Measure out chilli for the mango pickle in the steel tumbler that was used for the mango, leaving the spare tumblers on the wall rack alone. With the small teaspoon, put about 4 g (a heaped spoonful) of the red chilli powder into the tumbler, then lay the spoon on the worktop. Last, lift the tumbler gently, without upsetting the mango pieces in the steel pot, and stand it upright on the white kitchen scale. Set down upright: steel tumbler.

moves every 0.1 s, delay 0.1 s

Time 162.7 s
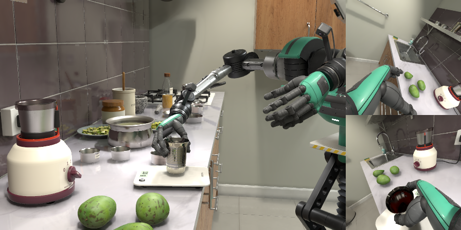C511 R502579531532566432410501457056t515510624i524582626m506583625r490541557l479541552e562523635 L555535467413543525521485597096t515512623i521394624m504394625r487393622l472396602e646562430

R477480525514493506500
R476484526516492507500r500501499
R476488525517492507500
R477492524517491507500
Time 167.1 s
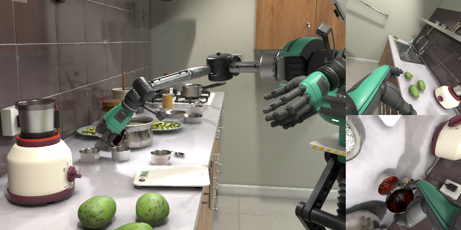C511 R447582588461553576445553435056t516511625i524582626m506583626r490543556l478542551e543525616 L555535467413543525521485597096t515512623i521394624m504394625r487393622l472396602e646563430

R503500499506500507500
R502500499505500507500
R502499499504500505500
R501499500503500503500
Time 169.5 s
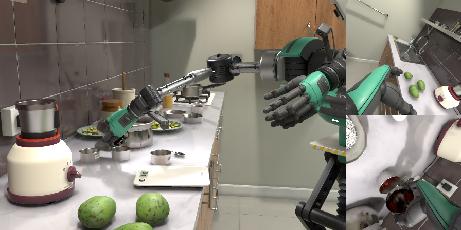C511 R448581588456540580439552440056t516511625i524582626m506583626r490543556l478542551e544526617 L555535467413543525521485597096t515512623i521394624m504394625r487393622l472396602e646563430

R502499498502500504500
R504498496505500507500
R505499495507500509500e498499498
R504499496507500508500
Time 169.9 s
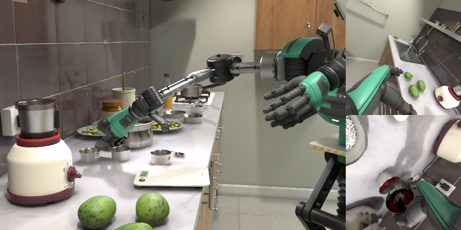C511 R448581588454536581437551442056t516511625i524582626m506583626r490543556l478542551e544526617 L555535467413543525521485597096t515512623i521394624m504394625r487393622l472396602e646563430

R500499500501500501500
R497500503495500493500
R496499504494500493500
hold
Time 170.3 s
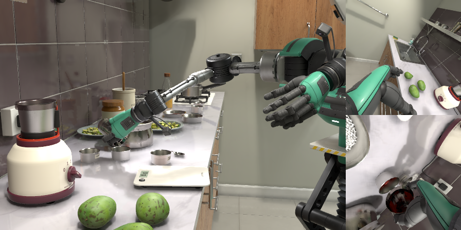C511 R449581587453533582436551443056t516511625i524582626m506583626r490543556l478542551e544526616 L555535467413543525521485597096t515512623i521394624m504394625r487393622l472396602e645563430

hold
hold
hold
hold
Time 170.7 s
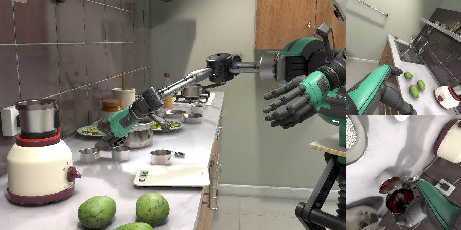C511 R448581588454536581437551441056t516511625i524582626m506583626r490543556l478542551e544526617 L555535467413543525521485597096t515512623i521394624m504394625r487393622l472396602e646563430

R502499499503501504500
R504499497506501507500
R505500495508500509500
R504499496507500508500
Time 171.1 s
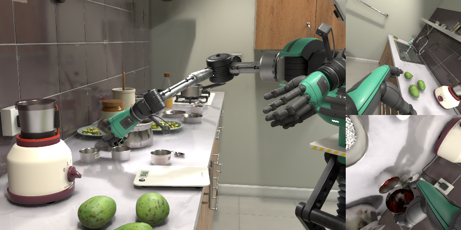C511 R449581587453529583434550445056t516511625i524582626m506583626r490543556l478542551e543526616 L555535467413543525521485597096t515512623i521394624m504394625r487393622l472396602e646563430

R501499499501500501500
R497500503495500494500
R497499504494500493500
hold
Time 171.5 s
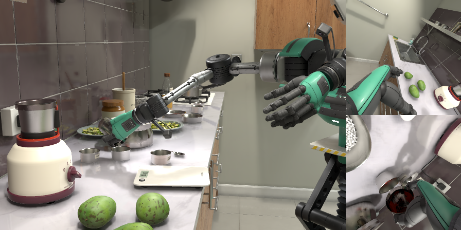C511 R449581587452528583433550445056t516511625i524582626m506583626r490543556l478542551e543526616 L555535467414543525521485597096t515512623i521394624m504394625r487393622l472396602e646563430

hold
hold
hold
Rt500524496i499487498m500489498
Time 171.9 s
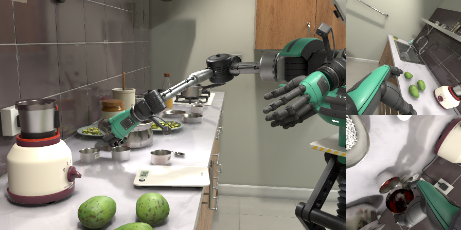C511 R449581587453532583435551444056t516511625i524582626m506583626r490543556l478542551e544526616 L555535467413543525521485597096t515512623i521394624m504394625r487393622l472396602e646563430

hold
hold
hold
hold
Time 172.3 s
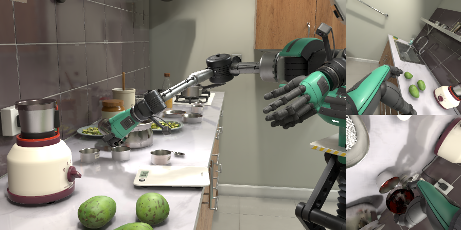C511 R449581587453532583435551444056t515511624i524581625m507583626r490543556l478542551e544526616 L555535467413543525521485597096t515512623i521394624m504394625r487393622l472396602e646563430

hold
hold
R501499498503500503500
R502499497506500507500
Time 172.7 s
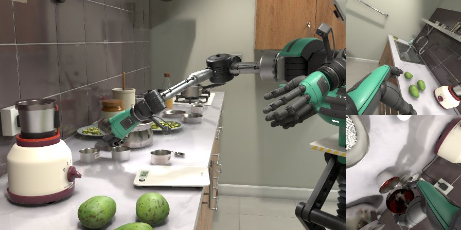C511 R449581587453532583435551444056t515511624i524581625m507583626r490543556l478542551e544526616 L555535467413543525521485597096t515512623i521394624m504394625r487393622l472396602e646563430

R504500495507499509500
R504500496506500508500
R501500500501500501500t502524497
R497499503495500493500
